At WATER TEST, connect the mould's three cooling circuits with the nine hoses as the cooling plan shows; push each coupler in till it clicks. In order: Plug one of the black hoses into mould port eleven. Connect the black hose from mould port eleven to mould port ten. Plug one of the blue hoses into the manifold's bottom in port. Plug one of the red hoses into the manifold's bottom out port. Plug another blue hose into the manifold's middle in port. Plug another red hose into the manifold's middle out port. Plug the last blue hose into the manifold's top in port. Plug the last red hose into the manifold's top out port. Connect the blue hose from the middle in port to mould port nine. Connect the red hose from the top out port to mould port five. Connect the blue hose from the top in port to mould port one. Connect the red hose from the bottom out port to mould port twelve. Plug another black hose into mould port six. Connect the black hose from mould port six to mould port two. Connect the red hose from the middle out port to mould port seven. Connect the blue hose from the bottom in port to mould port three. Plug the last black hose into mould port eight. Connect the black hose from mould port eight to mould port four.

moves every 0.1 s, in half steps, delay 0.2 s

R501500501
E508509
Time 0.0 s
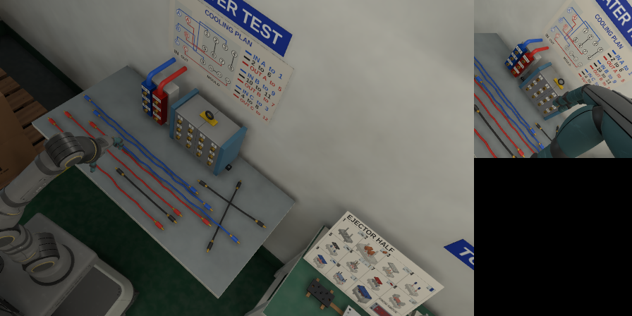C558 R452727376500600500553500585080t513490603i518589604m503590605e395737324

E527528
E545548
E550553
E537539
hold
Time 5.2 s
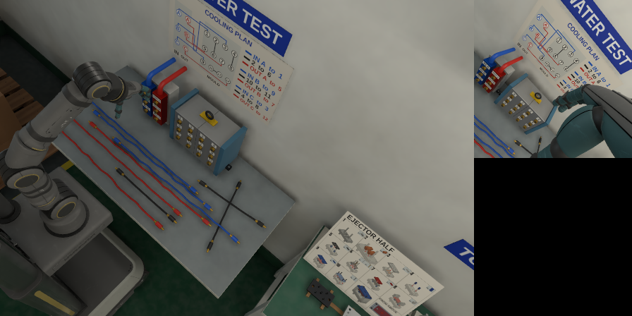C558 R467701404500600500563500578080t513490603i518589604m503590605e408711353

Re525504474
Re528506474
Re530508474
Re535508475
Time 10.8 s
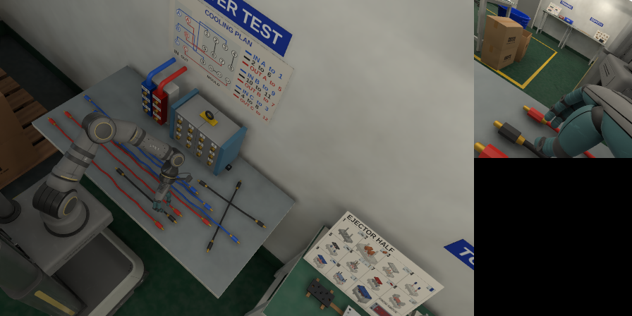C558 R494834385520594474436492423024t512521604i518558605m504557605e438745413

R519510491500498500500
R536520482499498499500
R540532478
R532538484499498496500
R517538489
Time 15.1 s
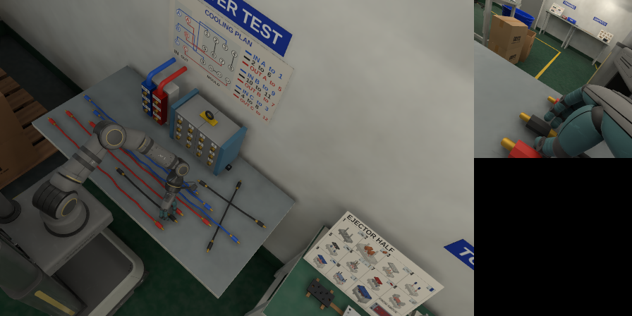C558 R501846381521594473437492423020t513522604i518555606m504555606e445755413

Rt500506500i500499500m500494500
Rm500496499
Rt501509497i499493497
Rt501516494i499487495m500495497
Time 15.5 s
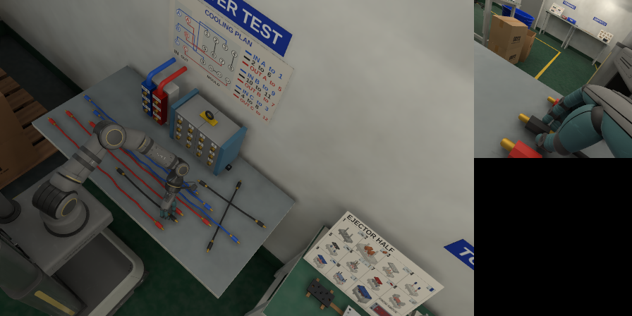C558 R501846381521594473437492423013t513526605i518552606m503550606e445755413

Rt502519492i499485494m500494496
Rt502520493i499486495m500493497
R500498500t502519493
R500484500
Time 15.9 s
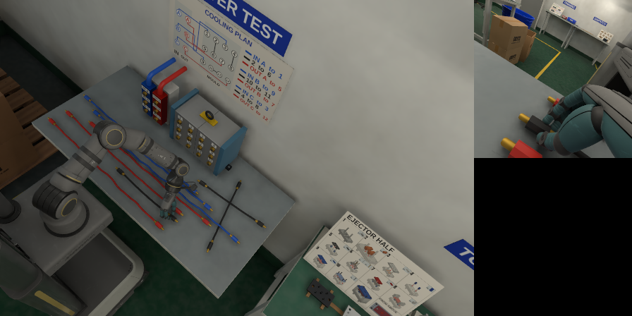C558 R501846381521594473437492423010t513527604i517551605m503550605e445755413

R501468504500498500500i500486495
R501450516501486499500
R502440528504472496500
R502446551509454495500
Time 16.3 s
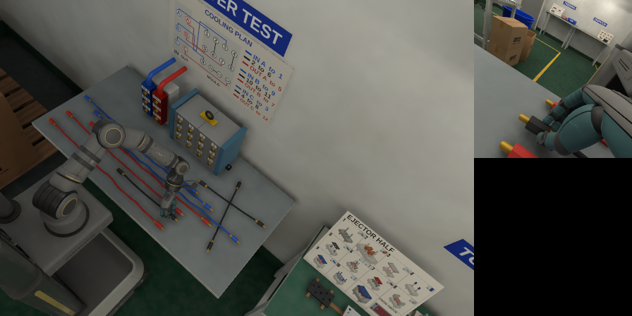C558 R501842382522594474439492421010t513527605i517550605m503549605e443752413

R505458569510442493500t501516495i500489496m501496498
R506474582511432495500
R508484584511430495500i499489496
R506492582513428496500m500495497
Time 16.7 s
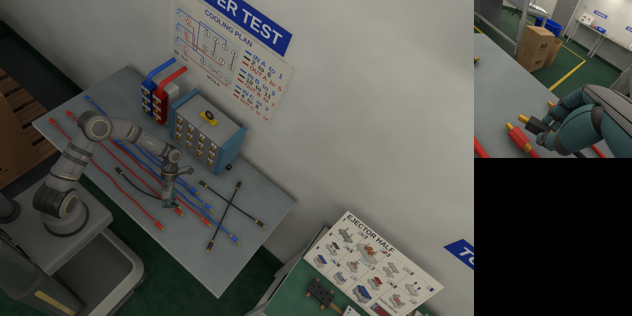C558 R502834393532594488468499405010t512527605i519550605m503550605e432743414

R507496579514428498500
R508498578516426499500t502517494m500494497
R511498578516428502500t503519493i499487495
R512500580516428502500t503521492i499486495m501493497
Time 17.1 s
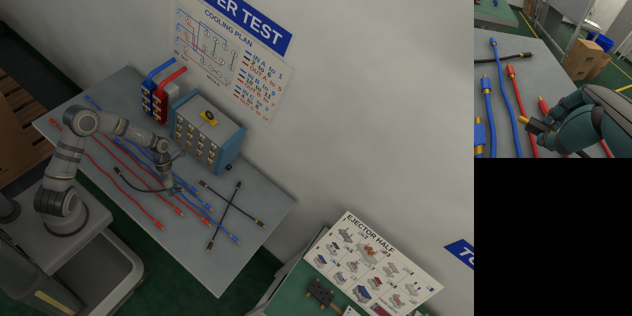C558 R503833409534593511512508401010t512527605i517550605m503550605e424737412

R515500582514428503500t503522491i499485494
R525504584515430505500i500485494
R532508583513434507500
R542510576511446506500
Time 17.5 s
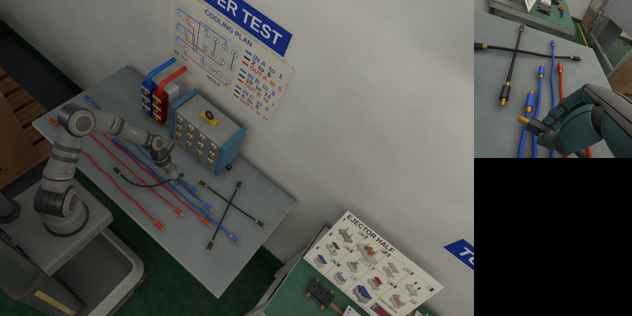C558 R505833424522592532553516417010t512528604i517550605m504550605e425733409

R545510568507458504500
R543510553506476503500
R536506540
R522504523
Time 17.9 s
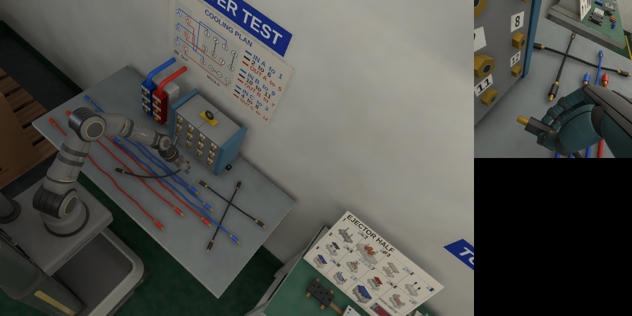C558 R512835437508591541574522436009t512528604i519550605m504550605e434735407

hold
R504500502t504521492m500492497
Rt504515495i498489496m500494498
hold
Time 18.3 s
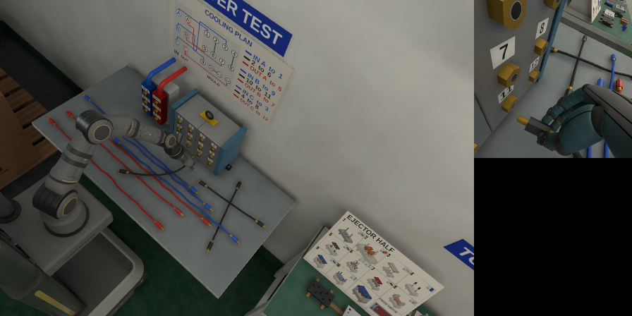C558 R515836440508591542574523437009t512528604i519550605m504550605e437737407

hold
hold
R500498500500498500500
R504498502500500500500
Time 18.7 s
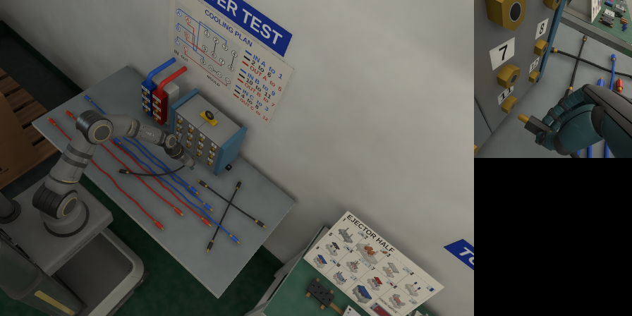C558 R515836440508591542574523437010t514527605i518550606m504549605e437738407

R514494506497502503500
R520494506496504504500
R518496508
R513498507t501517494
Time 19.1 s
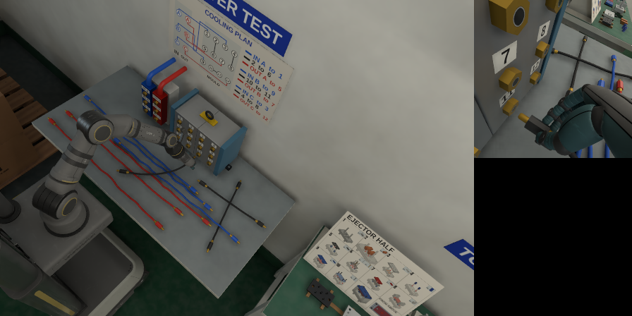C558 R516835441507591540573523436010t514527605i518550606m504549605e438738407

R507498507
R505498509t500517494
R507500507i499488495
R507500507
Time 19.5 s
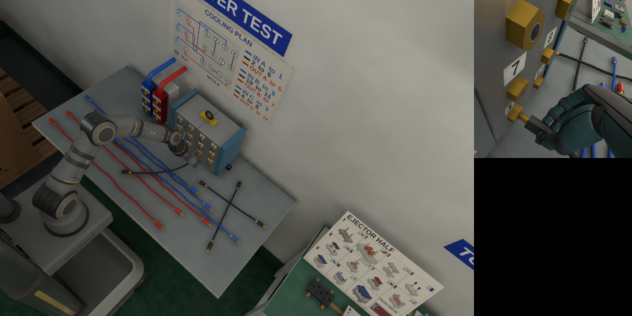C558 R518835443507592540573523435010t513527605i518550606m504549605e440740408

hold
Rt502519493i500487495m500494497
Rt503521492i500485495
Rt503522491i500485494
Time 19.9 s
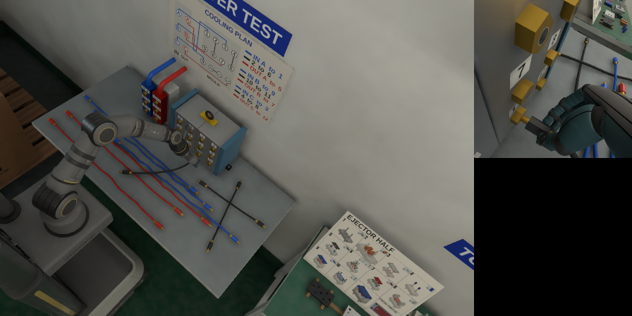C558 R519835443507592540573523435010t512527605i517550605m503549605e440740408

Rm501493497
R503500503
R506500506
R505500509
R505498509
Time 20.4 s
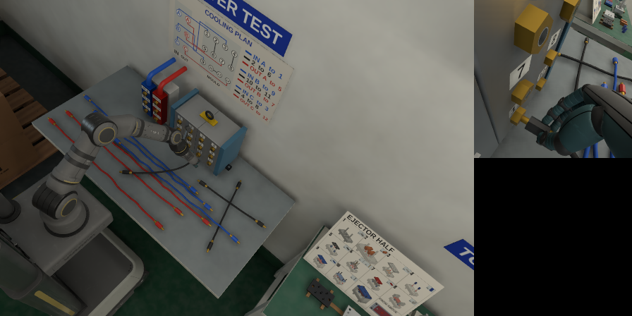C558 R519835443507592540572523435009t512528604i518550605m504549605e440741408

hold
hold
hold
hold
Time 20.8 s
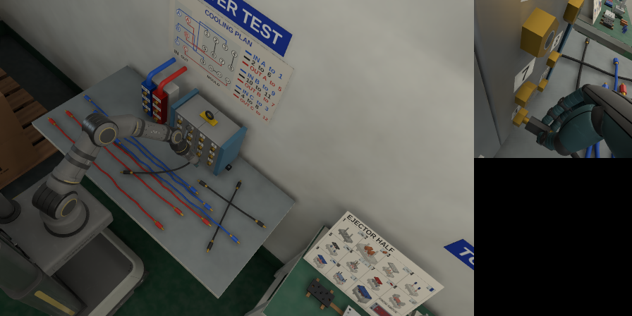C558 R519835444507592540572523435009t512528604i518550606m504550605e441741408

R500500500500500500500
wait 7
Rt502515495i499489496m500495497
Rt500504499i500497499m500498499
Rt500499500i500501500m500501500
Rt500499500i500501500m500502500
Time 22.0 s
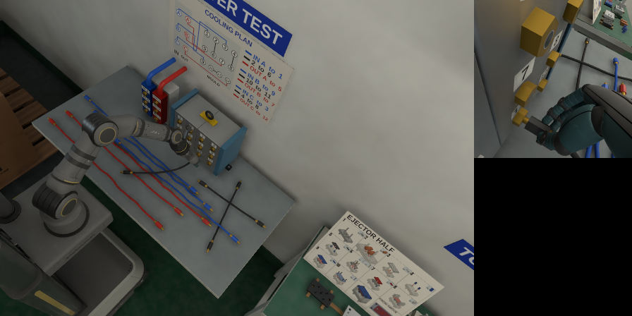C558 R519835444507592540572523435010t513527605i518550606m504550605e440741408

Rt500499500i500502500m500502500
Rt500498500i500502500m500503500
R501500499t500494500i500506500m500507500
Rm500507500
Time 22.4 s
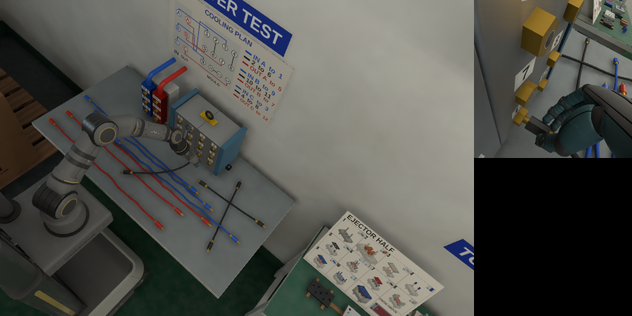C558 R519835444507592540572523435015t513525605i518553606m504552605e440741408

Rt500497500m500504500
Ri499501500
R500500500
R500504503499494501500
R500506506497490503500
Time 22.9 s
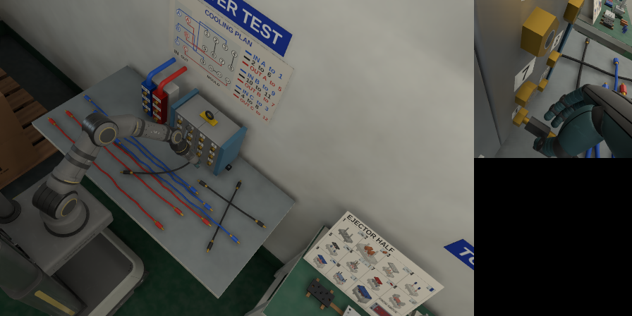C558 R519835444507592540572523435025t512521605i518558606m504558605e440741408

R501506504
R501502501499496501500
hold
R500500500
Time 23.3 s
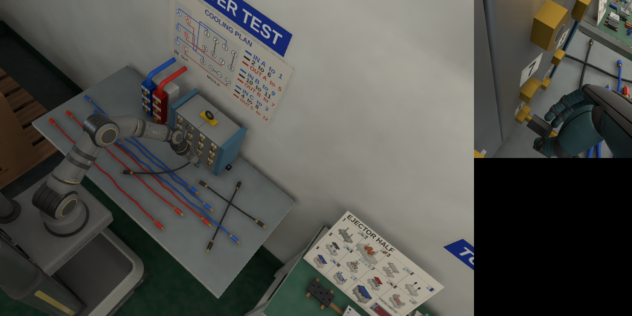C558 R519836444504592539575523438024t512521605i517558606m504558605e442742408

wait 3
R500500500
hold
hold
R500500503
R501498504501502499500
hold
hold
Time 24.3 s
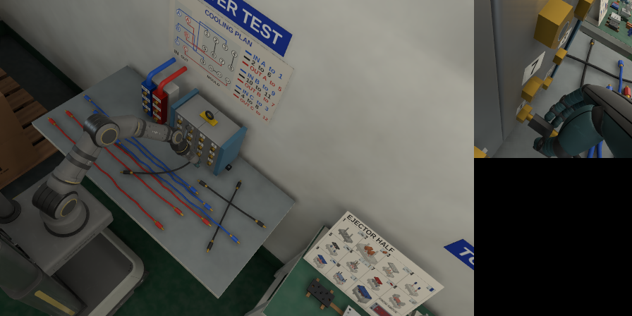C558 R519836445504592538575523438024t512521605i517558606m504558605e441742408

R500500500
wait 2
Rt500506500i500493500m500495500
hold
Rt500506500i500492500m500494500
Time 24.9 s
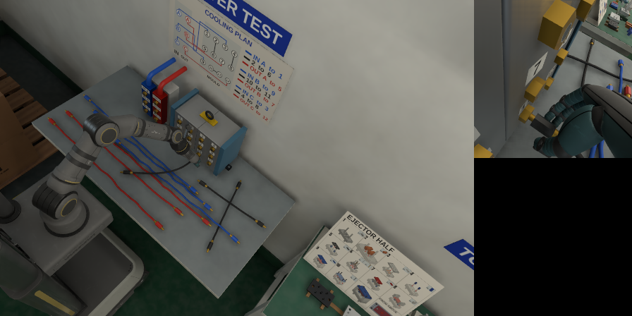C558 R519836445505592539575523437024t513521605i517558606m504558605e441742408

Rt500506500i500499499m500494500
Rt500501500i500496499m500499500
Rt501509497i500490497m500497498
Rt502517494i499484495m500495497
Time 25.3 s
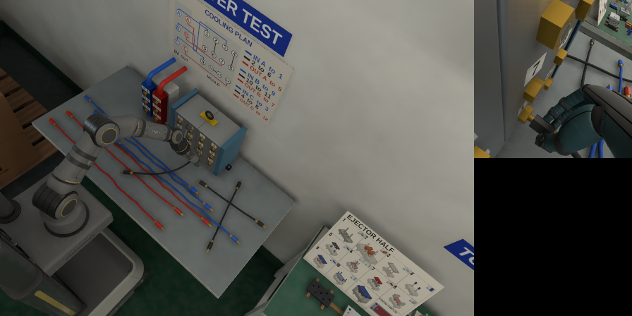C558 R519836445505592539575523437014t513526605i518554606m504553606e441742408

Rt502522491i499481493m500492496
Ri499482493
hold
R501498501
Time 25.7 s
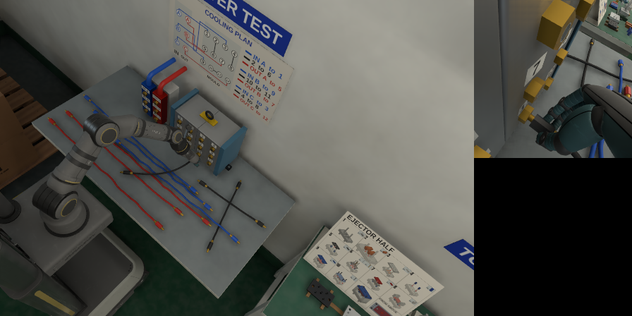C558 R519836445505592539575523437012t513528604i518552606m503552605e441742408

R503496503499498501500
R506496506
R507496510499498501500
R508498514
R509498519
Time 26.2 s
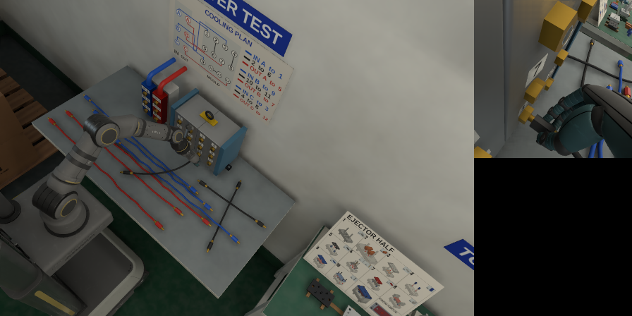C558 R520836445504592538575523438012t512528604i518552606m503552605e442742408

R508498520
R504496518
R500496511
R496498498t505520492
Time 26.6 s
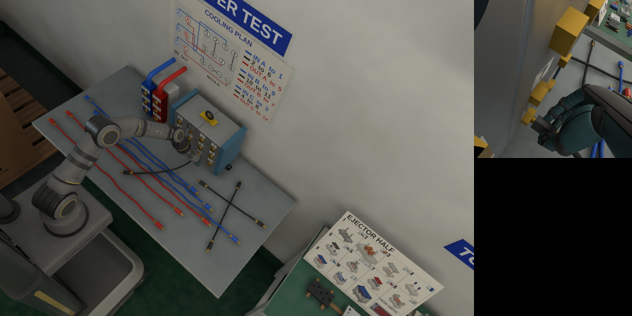C558 R520836446504593537574522437012t510528604i518552606m503552605e442744409

R494500494
hold
R497498497
hold
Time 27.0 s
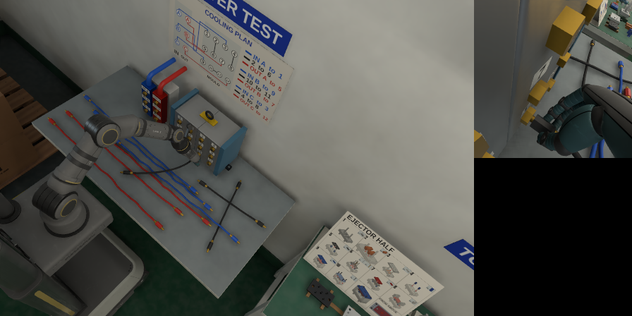C558 R520836446504592538575523438012t513528604i518553606m503552605e442742408

hold
Rt501510497i499491497m500497499
Rt499500500i500499500m500500501
Rt500499500i500501500m500501500
Rt500499500i500501500m500502500
Rt500498500i500502500m500502499
Rt500497499i500502499m500503499
Rt500495500i500505499m500504500
Ri500503499m500503500
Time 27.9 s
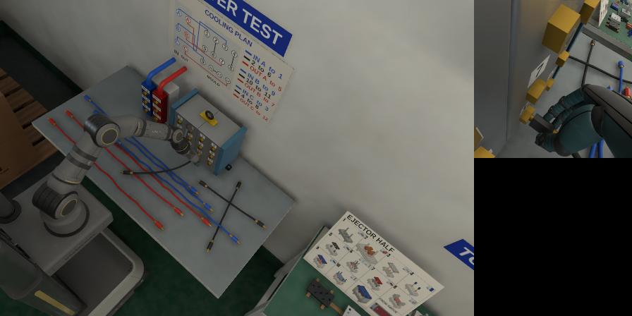C558 R519836446504592538575523438017t513526605i518556607m503555605e442742408

Ri499501499m500501500
hold
R500502497i500499500
R499502493
R499504493
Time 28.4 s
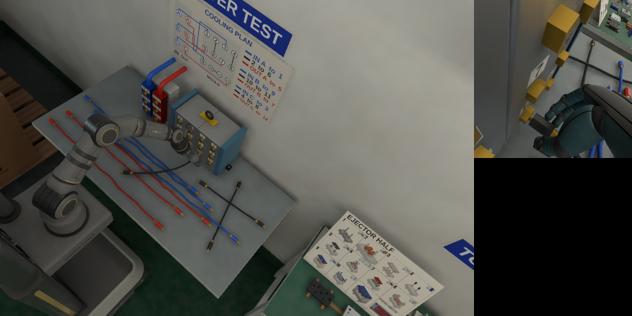C558 R519836446504592538575523438024t513521605i517558605m503558605e442742408

hold
hold
hold
R500496500500502500500
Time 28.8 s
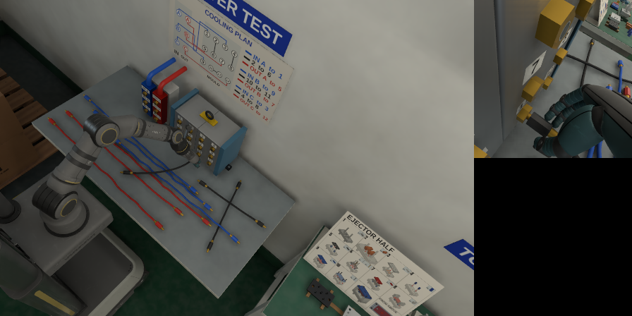C558 R519836445504592538575523438024t513521605i518558605m503558605e441742408

R499494501501502499500
R499494501501502499500
R500498500
hold
hold
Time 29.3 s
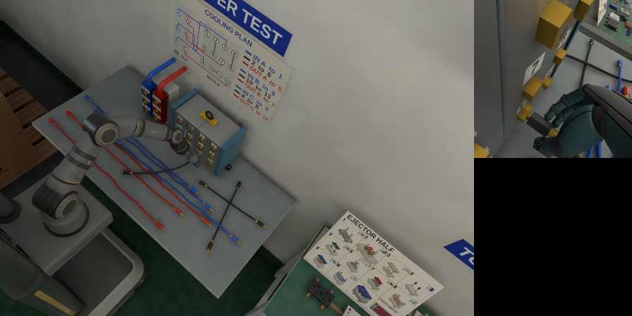C558 R519836445505592539575522437024t513521605i518558605m503558605e441742408

hold
Rt500503500i500497500m500498500
Rt500505500i500495500m500495500
Ri500495500
Rt500505500i500495500m500495500
Rt500504500i499500500m500495500
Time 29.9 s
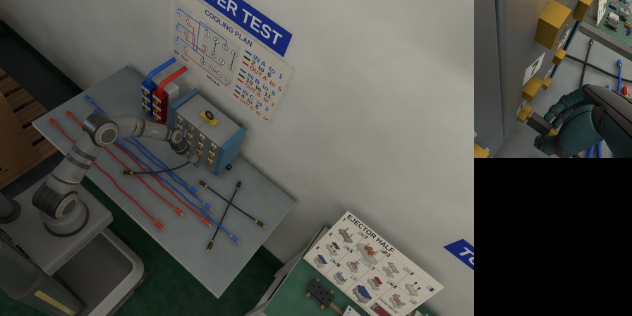C558 R519836445505592538574522437017t513525605i518555606m503554605e441742408

Rm500495500
Rt500499500m500495500
Rt500505498i500494498m500499499
Rt501514496i500489497m501497498
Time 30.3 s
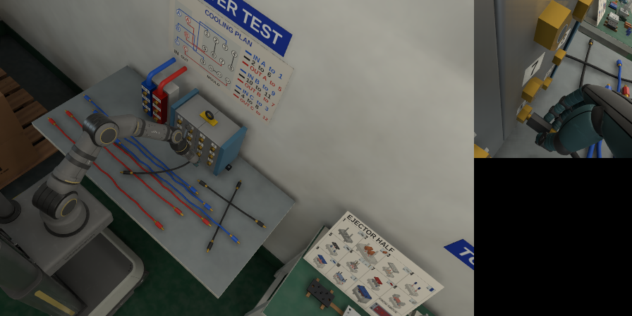C558 R519836445505592538574522437013t513527605i517554605m503550606e441742408

Rt501517494i500488496m501496497
Ri500489497
Rt501515495
R501498501m500495498
R504498504t501515495i499488496
R507498507499498501500t502518493i499487495m500494497
R508498512t502520492i499485495
R510498516t503521492m500493497
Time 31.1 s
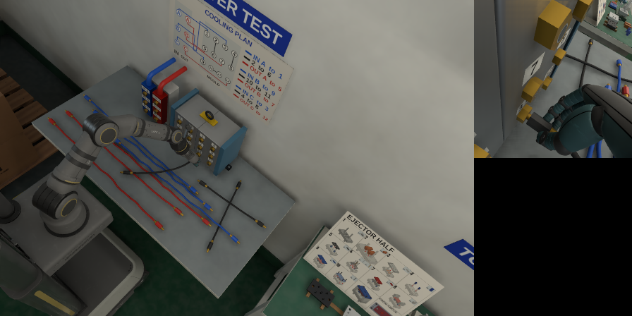C558 R519836445505592538574522437011t513528604i518553605m503550605e441742408

R509498521
R511498526m501493497
R508498523
R502496520
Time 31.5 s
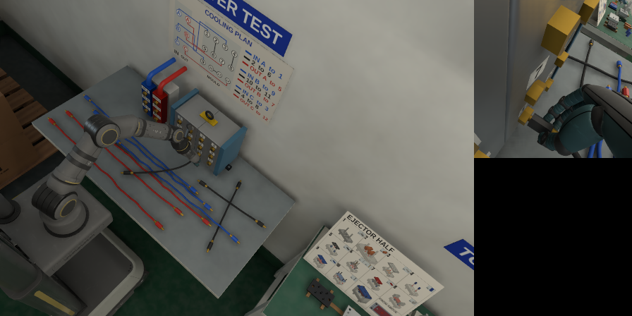C558 R520835446504593537574522437010t511529604i518553606m503550605e442743409

R500498508
R497498497
R496500496
hold
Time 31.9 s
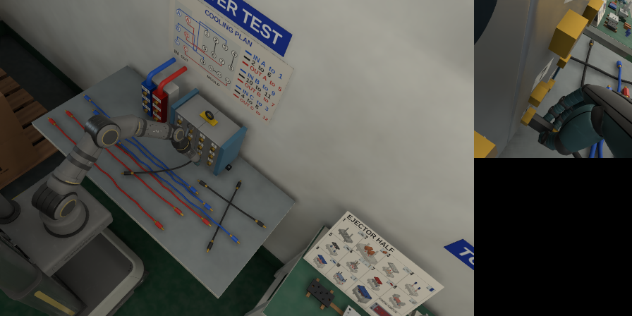C558 R520835446504593537574522437010t511529604i518554606m503551605e442743409

R499498499
R500498500500498500500t501520491m500493497
hold
Rt500514495i499488496m500495498
Rt501516494i499487495
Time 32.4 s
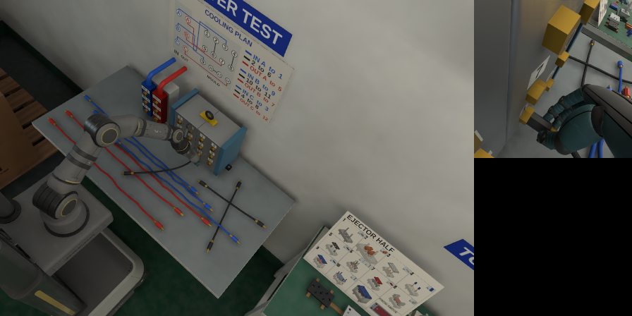C558 R520836446504592538575522438011t513529604i519554606m503551605e442742408

Rt501518493i498486495m500494498
R499498499t501520491i498484494m500493497
hold
Rt501518493i500486495m501494497
Rt501520492i500484494m501493497
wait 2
Rt500510497i499492498m500497499
Rt500501500i499500500m499500500
Rt500499500i500501500m500501500
R499498499t500499500i500502500m500502500
Rt500498500i500502500m501502500
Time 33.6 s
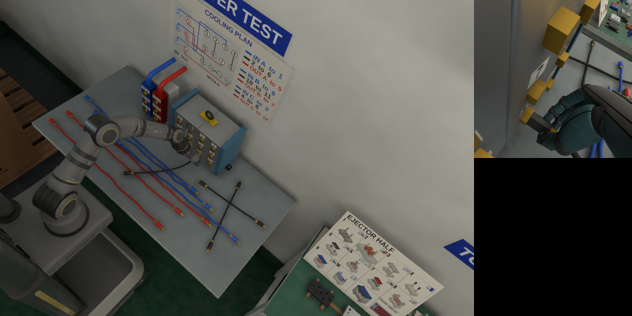C558 R520835446504592538575522438014t512527604i518556606m503552605e441742408

Rt500497500i500502500m500503500
Rt500495500i500503500m500504500
hold
Rt500497500i500500499
hold
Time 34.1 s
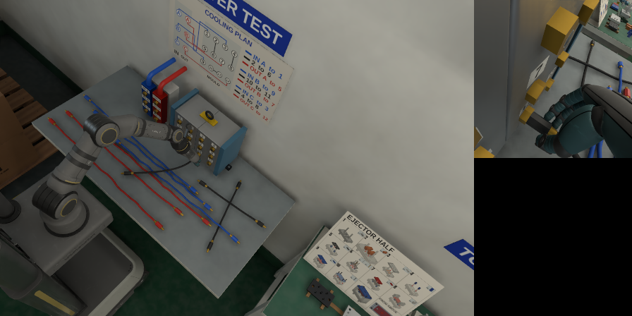C558 R519835445504592538575522438022t512523604i518559606m503556605e441742408

R493488493
R485468481500498500500
R474454470499486499500
R467452460497470497500
R457462455497452494500
